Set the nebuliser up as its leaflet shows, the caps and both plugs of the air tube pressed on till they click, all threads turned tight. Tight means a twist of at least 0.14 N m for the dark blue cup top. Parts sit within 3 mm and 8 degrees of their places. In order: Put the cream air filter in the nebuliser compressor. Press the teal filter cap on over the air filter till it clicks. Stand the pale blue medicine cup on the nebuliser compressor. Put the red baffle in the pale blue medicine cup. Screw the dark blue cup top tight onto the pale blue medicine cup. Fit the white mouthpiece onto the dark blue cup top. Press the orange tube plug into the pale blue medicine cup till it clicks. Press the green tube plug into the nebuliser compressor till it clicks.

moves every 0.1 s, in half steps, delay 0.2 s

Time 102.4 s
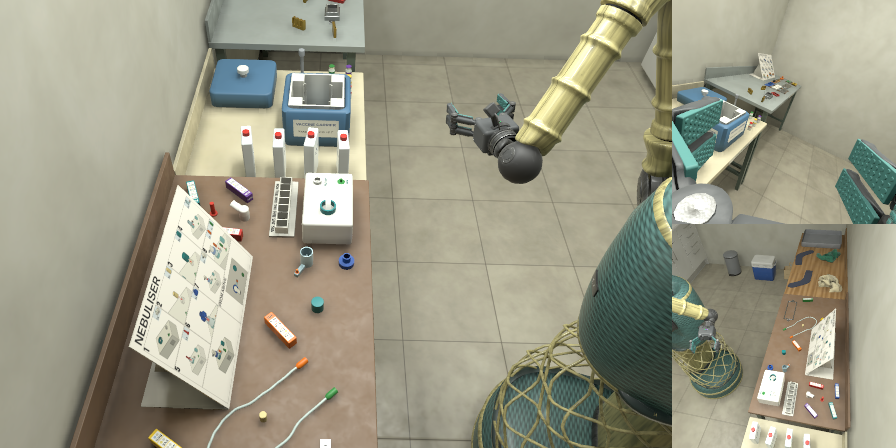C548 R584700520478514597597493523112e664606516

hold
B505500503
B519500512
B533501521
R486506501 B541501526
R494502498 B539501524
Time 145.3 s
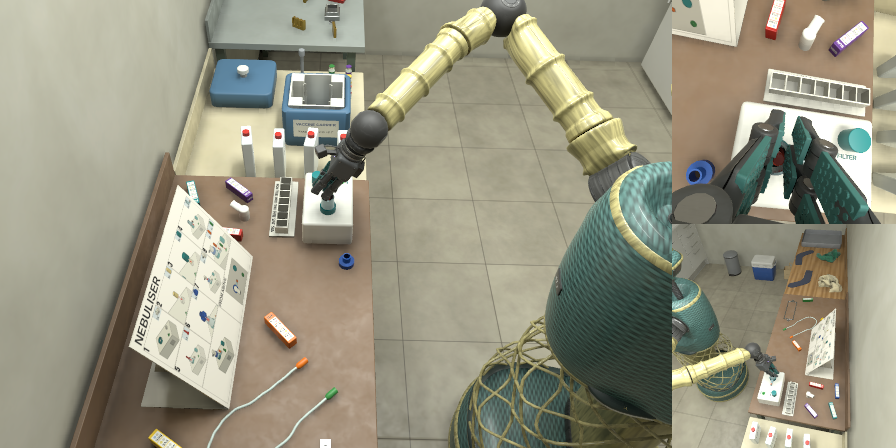C548 R497758508455589506515500599024e608675583

hold
hold
R500470496500482496500
R500444488500462490508e516500510
R498448470502442486500e498508502
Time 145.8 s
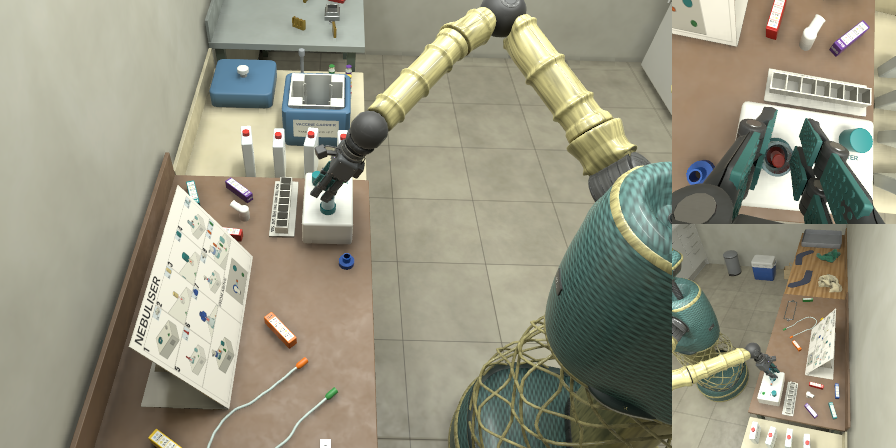C548 R497758508456589506513500599026e609674584

R496472450504428482514e474514490
R494506434506422480500
R498534424510420480508
R512550428512420482500
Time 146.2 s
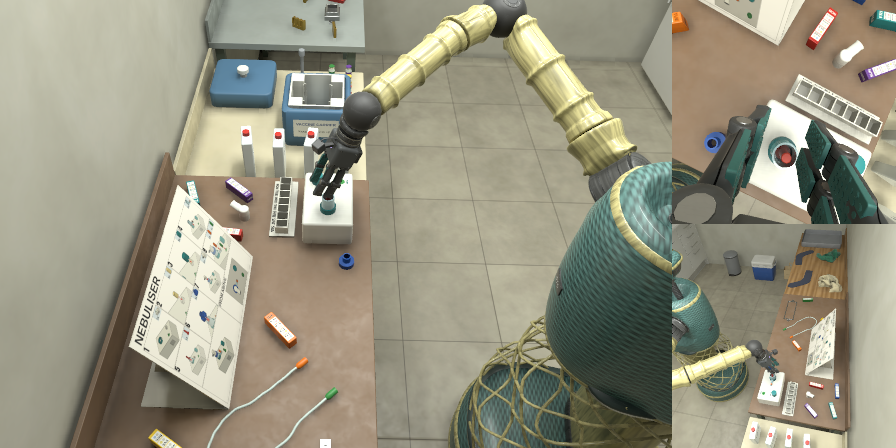C548 R496749500468594489467500594043e604677582

R530554436514420486509
R552556448516420488500
R564556458518420490504
R560568468520422492500
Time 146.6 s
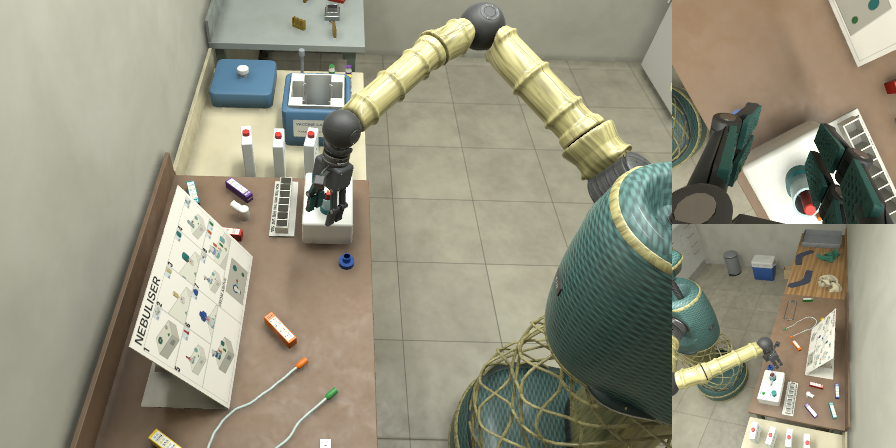C548 R501760486489598486419500558062e592682575

R550580478520426496500
R530574486514444498500
R512556496510464500500e478526490
R502532500506482500500
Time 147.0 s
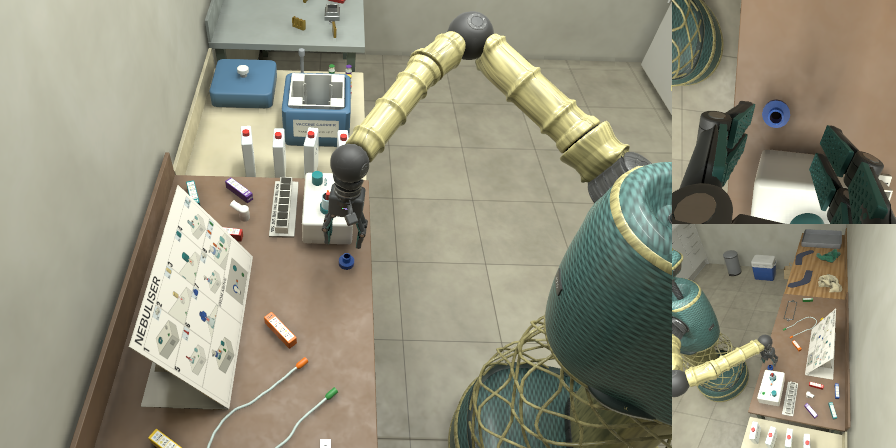C548 R513776479500600497400500505066e585686571

hold
hold
hold
R500518500
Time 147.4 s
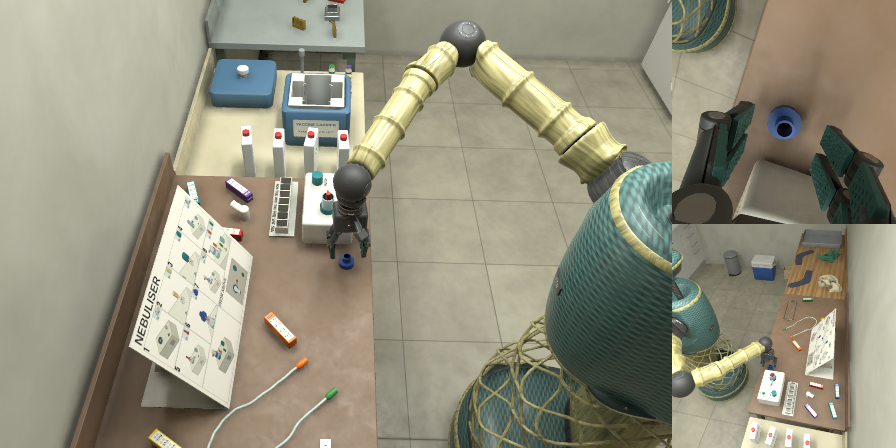C548 R514782479500600500400500493066e584688570

R498538500
R498546500
R498540500
R500534500
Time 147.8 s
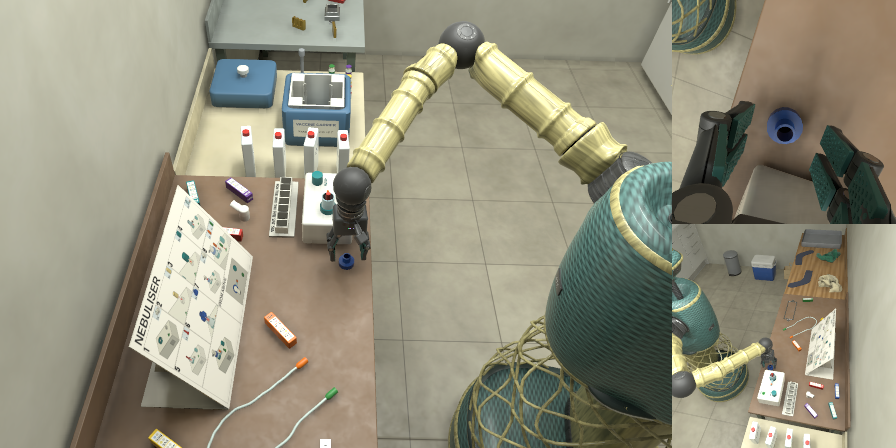C548 R513787479500600500400500493066e582691570

R502526500
R500514500
hold
hold
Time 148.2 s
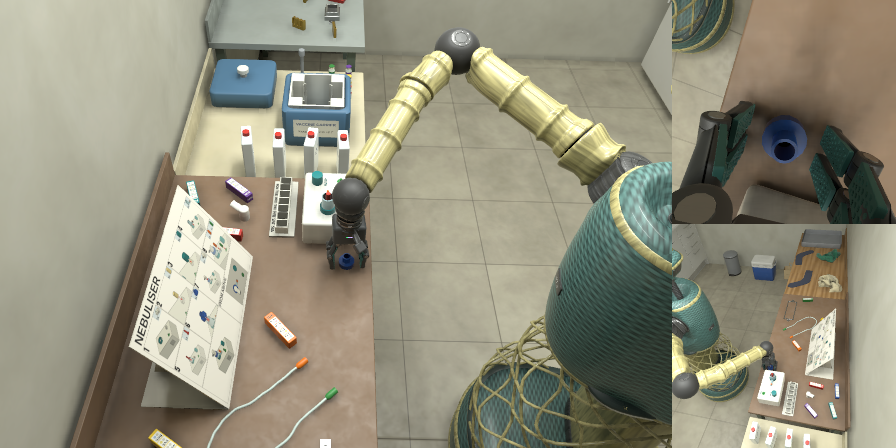C548 R514794479500600500400500493066e581694569

R500498500500500500465
hold
hold
hold
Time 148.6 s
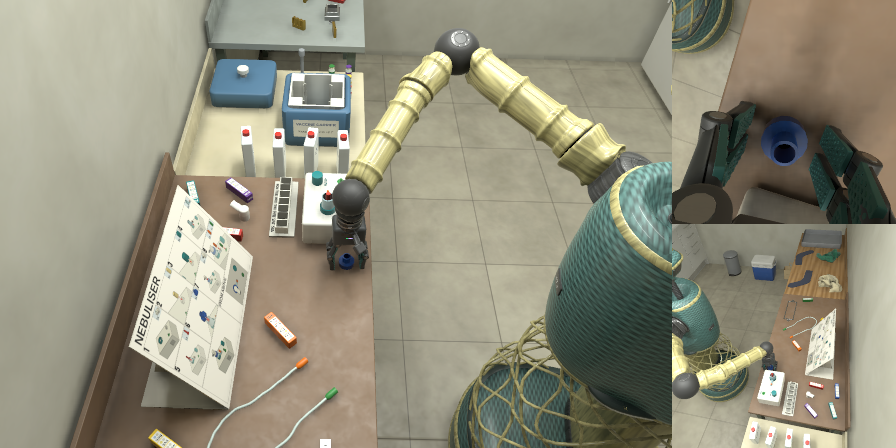C548 R513794479500600500400500493048e581694569

hold
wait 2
R500500498500500500490
hold
hold
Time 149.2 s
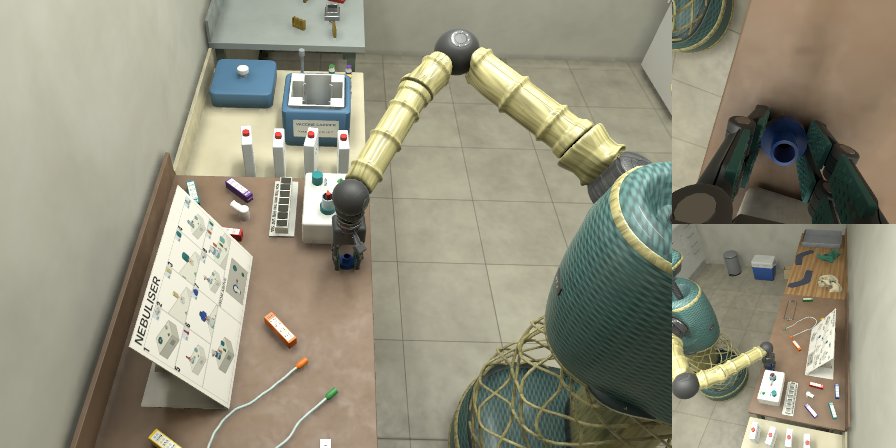C548 R513794479500600500400500493038e581694569

hold
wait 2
R500472500500488500500
R500442500500476500500
R502418500500468500500
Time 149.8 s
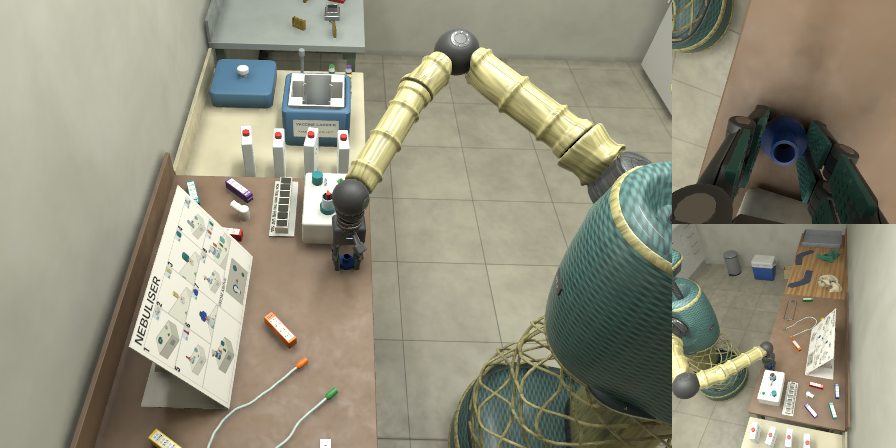C548 R513794479500600500400500492038e581693570

R502408500500460500500
R498402506500452500500
R494404516502446500500e524476512
R486414530502440500500e522488514
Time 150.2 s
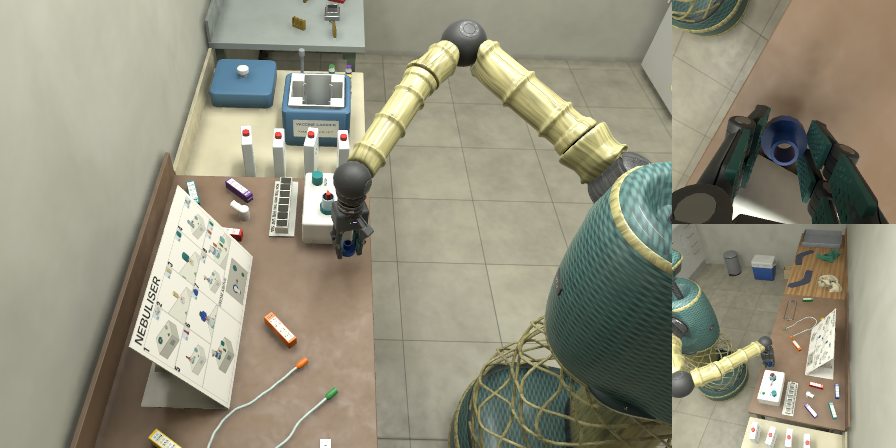C548 R513778479500600500405499469038e585687571

R480428542500434500500
R476444552500432500500
R472456560502432500500
R470468564502432500500
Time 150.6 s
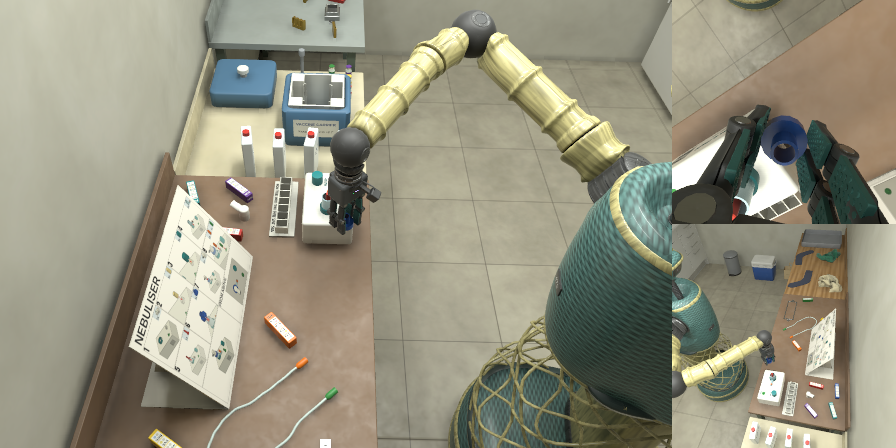C548 R510757487499600499433499426038e592684576

R470478564502432500500
R472488560502434500500
R476500552502436502500
R484516536500450502500
